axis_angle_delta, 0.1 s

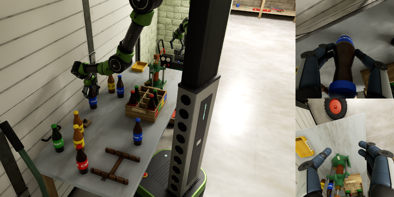R 447 -579 243, 0 0 -100, -97 -24 0, 68, tips 0 -43 145, 12 42 147, -12 42 147. L 537 260 123, 0 0 -100, -10 -99 0, 46, tips 0 32 145, 12 -31 146, -12 -32 146. Base. Camera -654 1040 1040, 54 -62 -56, -74 -67 2

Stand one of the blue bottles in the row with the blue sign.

right position: -0.1 0.0 0.0; rotation: 0.45 -0.89 -0.01 0.1; gripper: 6.8; thumb: 0.0 0.0 0.0; index: 0.0 0.0 0.0; middle: 0.0 0.0 0.0
left position: -1.2 -3.7 5.2; rotation: 0.00 0.00 -1.00 3.8; gripper: 3.1; thumb: 0.0 -2.6 -0.9; index: 0.0 2.2 -0.6; middle: 0.0 2.2 -0.6
base: 0.0 0.0 0.0
